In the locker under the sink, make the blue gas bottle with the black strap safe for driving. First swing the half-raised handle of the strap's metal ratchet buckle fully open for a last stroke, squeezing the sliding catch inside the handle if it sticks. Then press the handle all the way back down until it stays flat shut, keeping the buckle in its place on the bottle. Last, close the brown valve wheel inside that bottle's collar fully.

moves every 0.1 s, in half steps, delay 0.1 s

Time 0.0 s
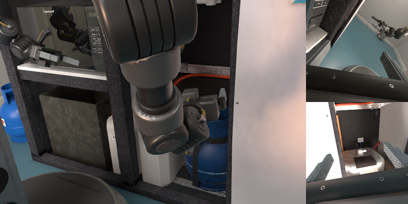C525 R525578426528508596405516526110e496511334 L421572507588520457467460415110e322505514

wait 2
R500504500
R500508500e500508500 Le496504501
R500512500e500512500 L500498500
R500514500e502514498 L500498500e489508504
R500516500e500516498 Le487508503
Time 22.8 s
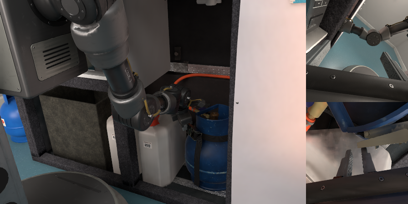C525 R523659528510588546530541414020e481590436 L421572507588520457467460415110e299541521

R493494496
R487490495
R486492497
R494496499
hold
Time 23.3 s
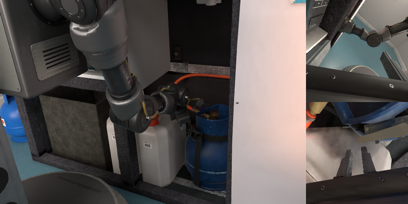C525 R521657527511588546530541414020e479591435 L421572507588520457467460415110e299541521

hold
R498474498
R499446496
R505424495497504505500
R518422494491508512500
R540426494490512516500
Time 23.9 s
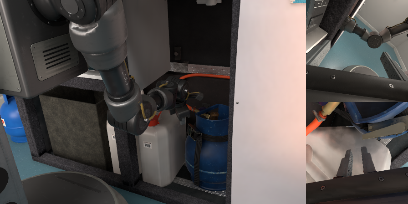C525 R521649527510589545528541413020e478592434 L421572507588520457467460415110e299541521

R557432492488512518526
R574446492488512516500
R582462491488510516500
R588480489490512516500
R586494490490512516500
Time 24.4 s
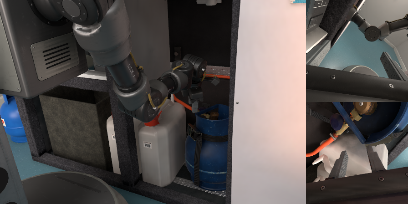C525 R535634525502593536515536408046e487586443 L421572507588520457467460415110e299541521

R578508491490512516500
R569516493490510516500
R553520491490510516500
R541516493491510514500
R522510495492508508500
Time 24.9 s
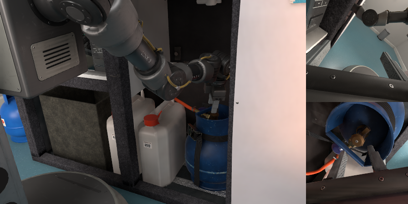C525 R554636522490595528500528404046e508570452 L421572507588520457467460415110e299541521

R509502498497504503500
R500500500
hold
hold
R497518505501498496500
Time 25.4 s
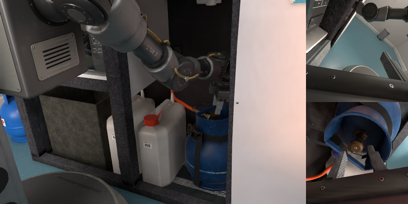C525 R556637522488596527496526404046e510568453 L421572507588520457467460415110e299541521

R495536511502496492500
R495542513
R498532510503500497500
R499522506502500498500
R497516503
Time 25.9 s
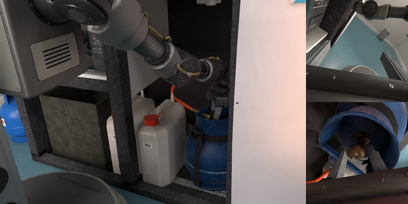C525 R555645524491596528499528404046e512566454 L421572507588520457467460415110e299541521

hold
hold
hold
R500502500500500500460
R500502500500500500460
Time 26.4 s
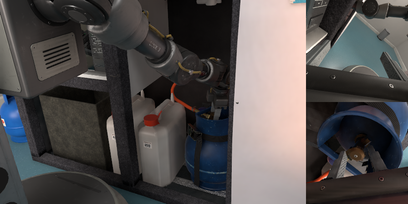C525 R555646525491596528499528404046e513565454 L421572507588520457467460415110e299541521

R500500500500500500460
R500500498500500500466
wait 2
R500500498500508502500
R500500498497522505500
R500500498496532507500
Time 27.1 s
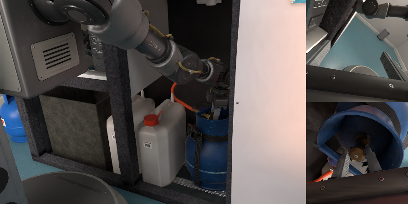C525 R555646525491596528496528404034e513565454 L421572507588520457467460415110e299541521

R500500498496536507500
R500500498496538507500
R500500498496538507500
R500500498496538509500
R500500498496538509500
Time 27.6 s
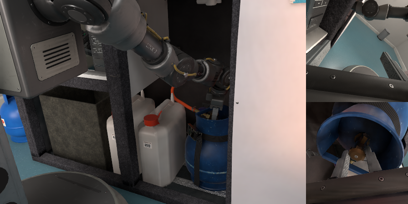C525 R555646525494595529469526409034e509566455 L421572507588520457467460415110e299541521

R500500498496538509500
R500500498496538507500
R500500500498538508500
R500498500498538510500
R500498500498538510500
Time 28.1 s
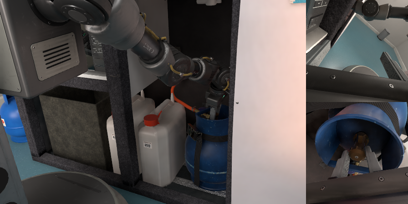C525 R555646525497595530440522423034e507566457 L421572507588520457467460415110e299541521

R500498500498538510500
R500498500498540510500
R500498500498538510500
R500498500500538510500
R500496500500538508500
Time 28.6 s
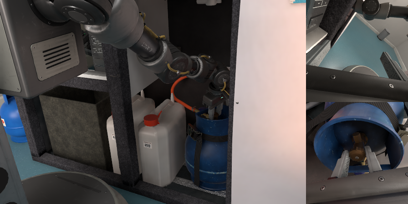C525 R555646524500596529415516449034e505564459 L421572507588520457467460415110e299541521

R500496502500540510500
R500496502500540510500
R500496502500540510500
R500496502502538511500
R500496502502538511500
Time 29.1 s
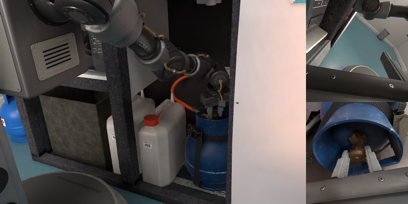C525 R555647524504596529403511477034e504563461 L421572507588520457467460415110e299541521

R500496502502538511500
R501496504502540511500
R501496504501540513500
R501494504504540511500e505492505
R502494502504540511500
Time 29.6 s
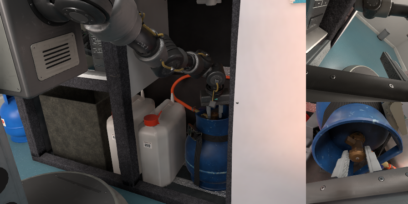C525 R555647524506596528401504510034e504560463 L421572507588520457467460415110e299541521

R503496503505530507500
R503496503501518504500
hold
hold
hold
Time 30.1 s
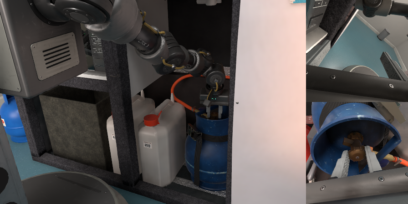C525 R555647525506596528404498528034e505559463 L421572507588520457467460415110e299541521

R502496500502504498510
R502496500502504498506
hold
hold
R498496498
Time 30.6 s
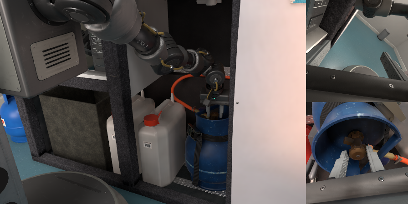C525 R555646525507596529405498530040e504559464 L421572507588520457467460415110e299541521

R497482493
R496464491500496498500
R492446488505488495500
R486434481508482492520
R473426472510480490500
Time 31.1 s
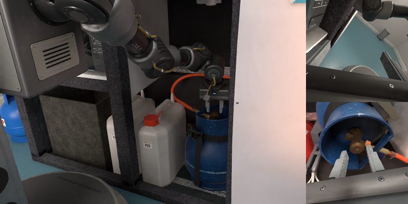C525 R554636522508594532403500524040e493564464 L421572507588520457467460415110e299541521

R462426467510480492500e439546480
R455428463510480492500e455556461
R449436464510478492500e479570438
R446444466512478492500e504576417
R445456470512478492500e520574410
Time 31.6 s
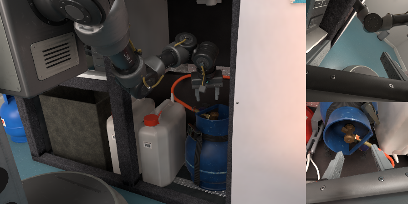C525 R544620514509591541401506509060e483574458 L421572507588520457467460415110e299541521

R453468473512478492500e518560418
R465482482507482495500e509538442
R484492490e504520472
R495498497500496500500e502506492
hold
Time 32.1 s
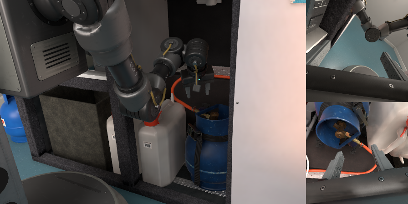C525 R536614510508587548401511497060e486587441 L421572507588520457467460415110e299541521

hold
hold
hold
hold
hold
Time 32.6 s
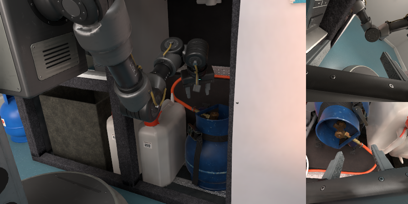C525 R536614510508587549401511496060e486587441 L421572507588520457467460415110e299541521

hold
hold
hold
hold
hold
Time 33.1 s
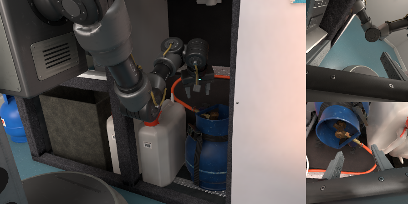C525 R536614510508587548401511496060e486587441 L421572507588520457467460415110e299541521

hold
hold
hold
hold
hold
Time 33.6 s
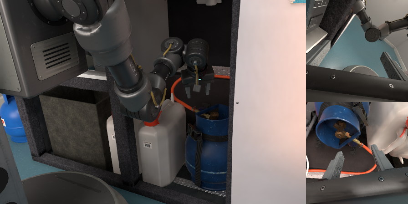C525 R536614510508587548401511496060e486587441 L421572507588520457467460415110e299541521

done
